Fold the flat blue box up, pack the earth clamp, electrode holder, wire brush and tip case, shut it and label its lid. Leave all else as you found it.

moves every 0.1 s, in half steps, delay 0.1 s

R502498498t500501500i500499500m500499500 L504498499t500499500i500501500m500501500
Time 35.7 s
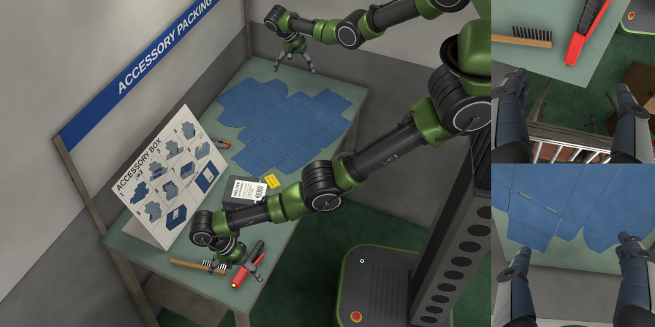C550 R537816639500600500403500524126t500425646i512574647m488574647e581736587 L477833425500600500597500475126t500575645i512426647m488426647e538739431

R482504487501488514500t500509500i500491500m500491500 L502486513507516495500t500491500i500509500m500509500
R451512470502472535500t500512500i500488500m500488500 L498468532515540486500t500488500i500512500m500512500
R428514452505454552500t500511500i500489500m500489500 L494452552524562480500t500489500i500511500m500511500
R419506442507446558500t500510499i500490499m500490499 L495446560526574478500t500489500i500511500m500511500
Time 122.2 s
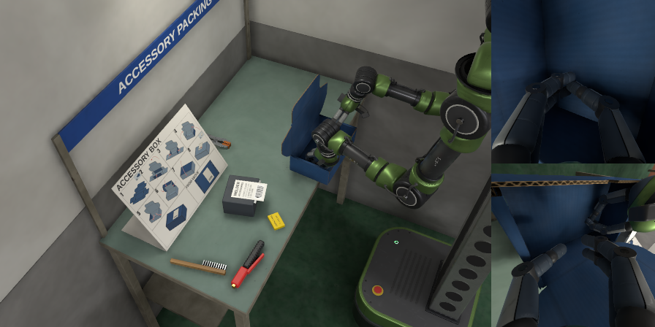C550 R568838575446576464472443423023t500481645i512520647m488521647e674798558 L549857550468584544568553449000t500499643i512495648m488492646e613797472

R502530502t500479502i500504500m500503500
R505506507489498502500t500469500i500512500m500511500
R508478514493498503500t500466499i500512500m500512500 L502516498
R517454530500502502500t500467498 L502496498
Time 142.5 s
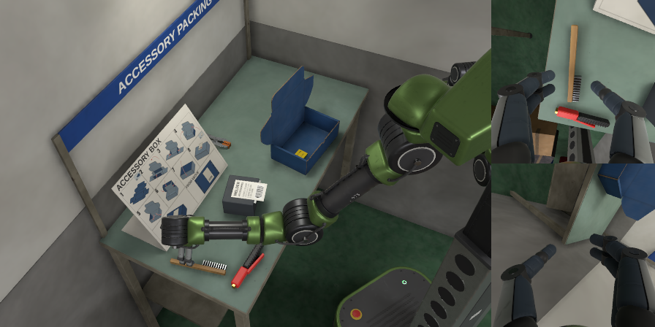C550 R648819593435564541427433488051t500465646i512533647m488533647e678798487 L443835446499600500528500596054t500536646i512465647m488465647e525778432

L506496499500500500500
hold
L502506500t500495500i500505500m500504500
L502536498m500505500
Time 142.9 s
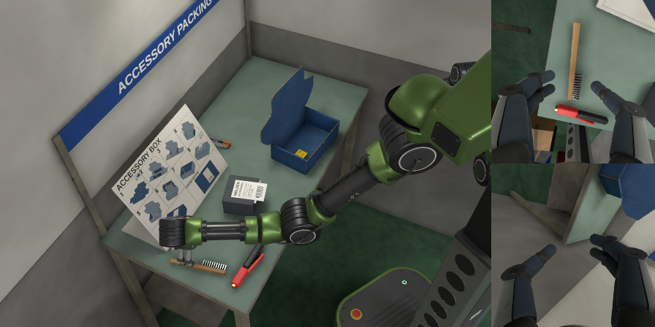C550 R649819593435564541427433488051t500465646i512533647m488533647e678798487 L443835445500600500527500596054t500536646i512465647m488465647e525778432

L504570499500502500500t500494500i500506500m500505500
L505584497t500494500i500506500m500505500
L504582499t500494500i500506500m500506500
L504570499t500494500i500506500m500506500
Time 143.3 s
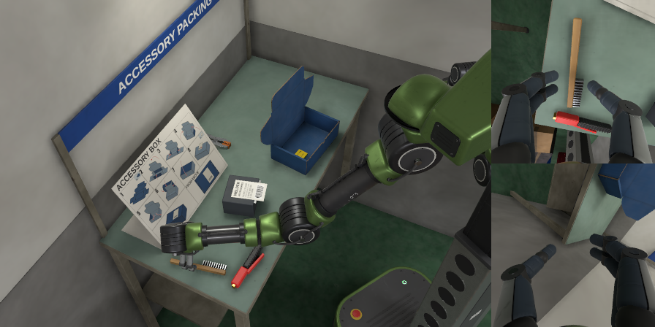C550 R649819593435564541427433488051t500465646i512533647m488533647e678798487 L443846445501600500528500596040t500529646i512472647m488471647e523777432

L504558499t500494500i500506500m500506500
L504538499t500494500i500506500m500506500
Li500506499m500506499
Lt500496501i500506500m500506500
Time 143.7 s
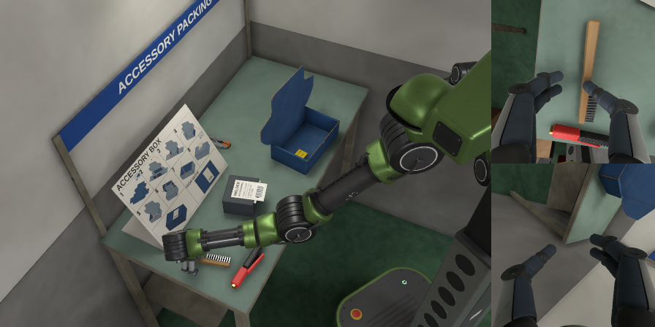C550 R650819593435564541427433488051t500465646i512533647m488533647e678798487 L444852446500600502529499596027t500522645i512479647m488478647e521774432

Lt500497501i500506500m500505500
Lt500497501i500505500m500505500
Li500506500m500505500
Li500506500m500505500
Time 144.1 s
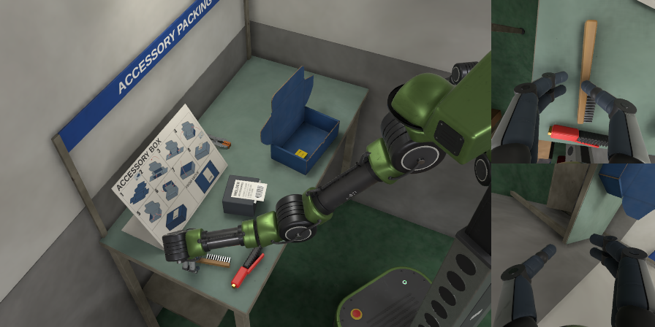C550 R650819594435564541427433488051t500465646i512533647m488533647e678798487 L444852446500600503529498596019t500521645i512485647m488484647e521774432

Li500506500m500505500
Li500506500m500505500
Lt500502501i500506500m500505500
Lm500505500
